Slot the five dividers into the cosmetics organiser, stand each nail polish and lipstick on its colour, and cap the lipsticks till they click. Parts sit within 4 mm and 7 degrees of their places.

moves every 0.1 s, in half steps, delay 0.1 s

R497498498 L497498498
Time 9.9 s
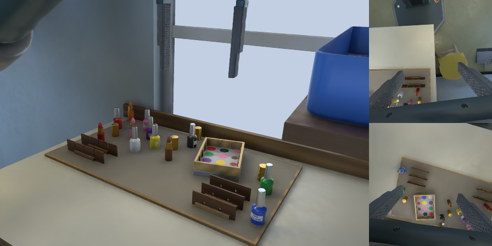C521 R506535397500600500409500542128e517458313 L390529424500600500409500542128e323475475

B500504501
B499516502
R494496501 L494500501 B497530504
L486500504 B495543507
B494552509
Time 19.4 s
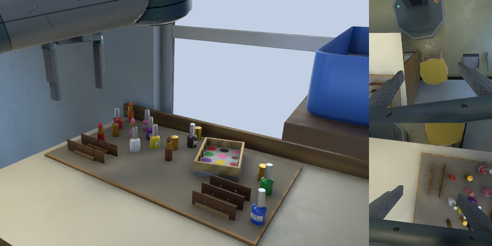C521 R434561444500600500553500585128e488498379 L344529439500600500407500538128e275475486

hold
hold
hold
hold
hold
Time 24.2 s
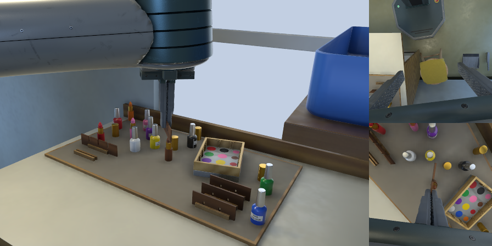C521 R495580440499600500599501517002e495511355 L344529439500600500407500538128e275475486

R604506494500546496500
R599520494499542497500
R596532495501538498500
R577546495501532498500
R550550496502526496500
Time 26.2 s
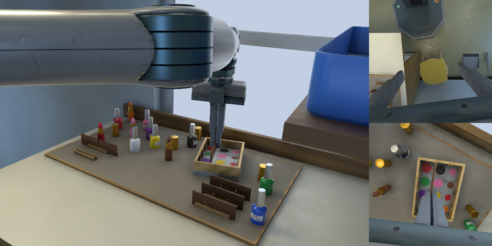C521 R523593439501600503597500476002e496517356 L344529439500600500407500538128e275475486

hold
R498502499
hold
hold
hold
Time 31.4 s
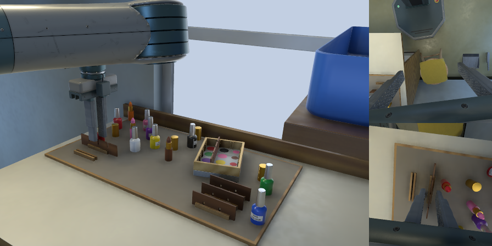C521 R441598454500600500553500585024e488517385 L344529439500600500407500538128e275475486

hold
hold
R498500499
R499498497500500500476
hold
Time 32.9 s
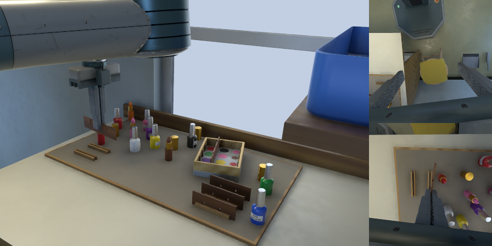C521 R444584454500600500568499573002e489510381 L344530439500600500407500538128e275475486

R592446480500542500500e517482442
R609472477500542500500
R619490475500540500500
R623498475498538499500
R623500475499536497500
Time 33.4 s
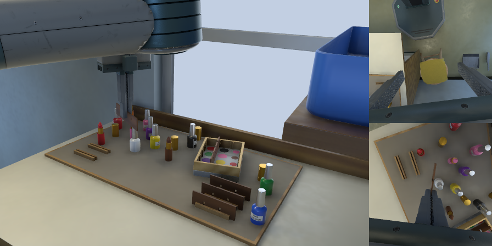C521 R470578449499600500589501547002e493509368 L344529439500600500407500538128e275475486

R623500475499536497500
R623500475501536498500e507502459
R623502475501538498500
R623502475501538498500
R622502474501536498500
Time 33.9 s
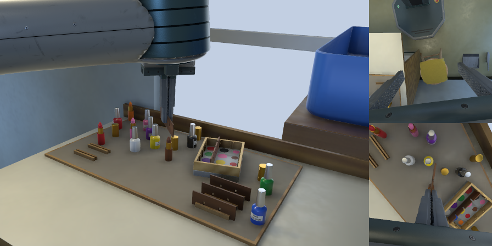C521 R495579444499600500597501523002e495510359 L344529439500600500407500538128e275475486

R623502475499536497500
R623502475499538497500
R619508475499540497500
R609522477501540498500
R594538481501540498500
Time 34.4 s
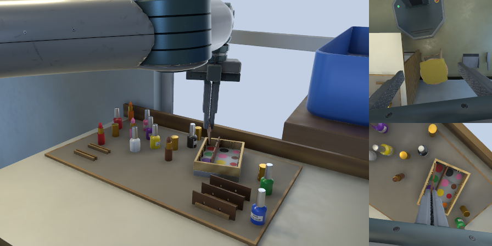C521 R522581439499600500600501494002e495512358 L344529439500600500407500538128e275475486

R566550486500534496500
R539552491500526496500
R515536496
R503516499501508498500
hold
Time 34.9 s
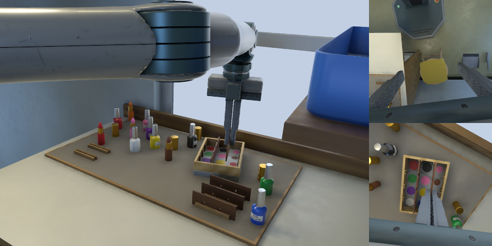C521 R532590437500600500597500475002e495516360 L344529439500600500407500538128e275475486

hold
hold
R498500499505498498500e501496494
R498500499510498498500
R498502499510498498500
R498504499507500499500
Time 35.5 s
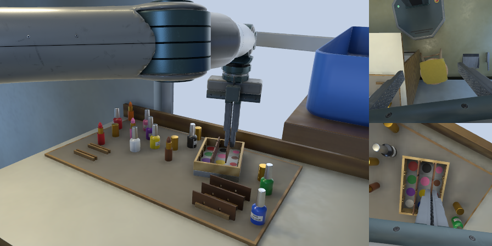C521 R532591437501600503597500476002e495516357 L344529439500600500407500538128e275475486

R496504498
R497504497
R497504497497500501500
R497506497495500502500
R497508501493500501500
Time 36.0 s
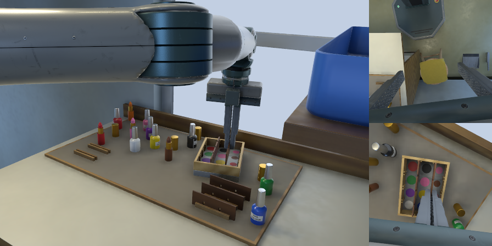C521 R532592437501600504597500476002e496516357 L344529439500600500407500538128e275475486

R497510501493500501500
hold
R498502499
hold
hold
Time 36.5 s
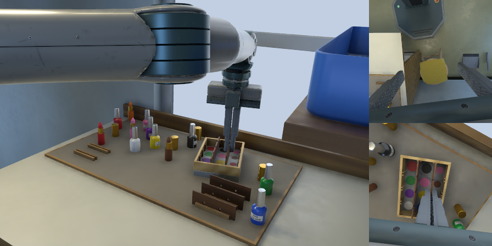C521 R532594437500600501597500476002e495517360 L344529439500600500407500538128e275475486

hold
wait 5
R498506499
R498514499
R496518498
R496514500
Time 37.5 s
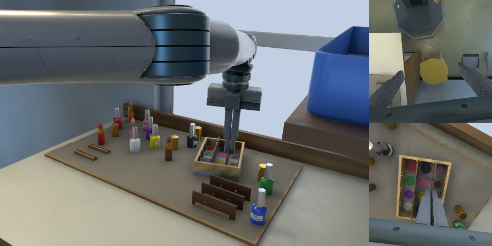C521 R532597437500600501597500476002e495518360 L344529439500600500407500538128e275475486

R496508498
R498502499
hold
hold
R498498499500500500510
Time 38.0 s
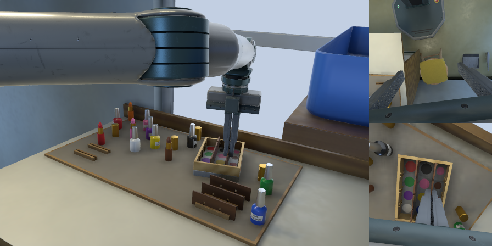C521 R532598437500600500597500476002e495518360 L344529439500600500407500538128e275475486

hold
hold
hold
R496492498
R498470499
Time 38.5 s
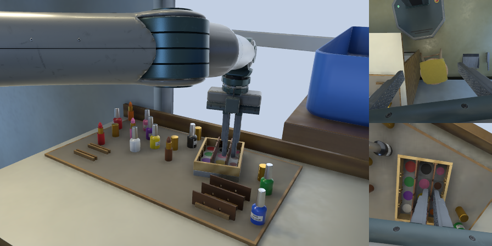C521 R532598437500600500597500476012e495518360 L344529439500600500407500538128e275475486

R497448497500498500500
R495438487500486500500
R493444473500474500512
R492464464500462500500
R494480460500456500500
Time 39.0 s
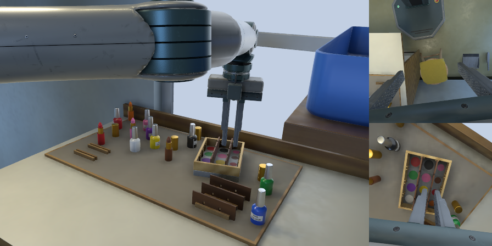C521 R531588434500600501599500488024e496515355 L344529439500600500407500538128e275475486

R494494460498454499500
R492498459498452499500
R491502456500452500500
R491502452500452500500
R493506448500452500500
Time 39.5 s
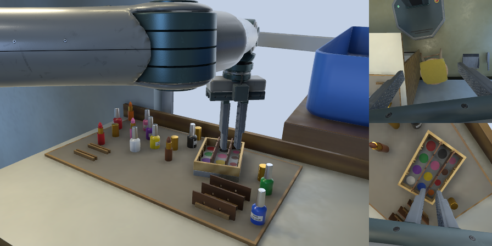C521 R530588424500600500597500525024e496516346 L344529439500600500407500538128e275475486

R491506448500452500500
R491508448500454500500
R492508450500454500500
R493508453499454502500
R491508456499452502500
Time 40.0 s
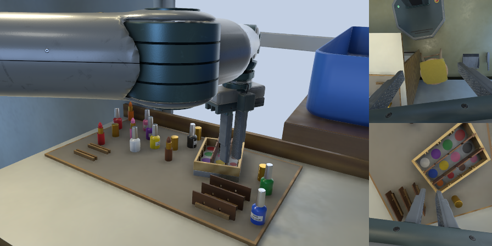C521 R529590412500600500580500560024e496518334 L344529439500600500407500538128e275475486

R491508456500452500500
R492510459500454500500
R492516459500462500500
R494522464498470499500
R494518475498482499500
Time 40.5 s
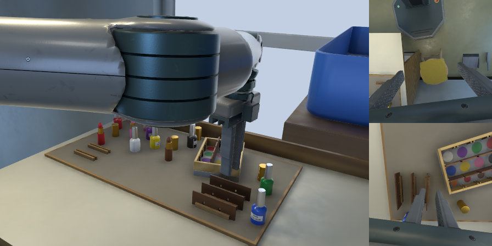C521 R528594405500600500560500580024e495519326 L344529439500600500407500538128e275475487

R497508488
hold
hold
R510494493500498500500
R519492487500496500500
R528494482500494500500
